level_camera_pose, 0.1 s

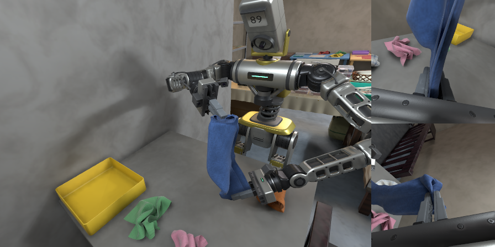R 84 224 463, 34 31 -89, 9 -95 -29, 6. L 128 528 455, -94 34 1, 2 4 100, 16. Base. Camera 637, -4 45 89, 100 8 0
R521556366534531411509405471006 L532632364406534501502504600016 B500500500

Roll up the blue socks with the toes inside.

R521556366534531411509405471005 L532632364406534501502504600013
